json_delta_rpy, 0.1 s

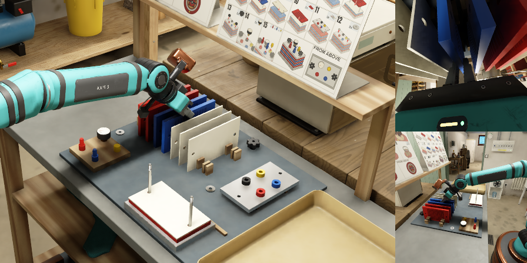R 816 29 118, 64 -3 -77, 6 100 0, 12. Base. Camera -331 -1087 1146, 60 56 -56, 71 -71 5

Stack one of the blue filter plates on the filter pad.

{"arm": {"position": {"x": -0.3, "y": 0.6, "z": 22.6}, "grip": 0.00}}
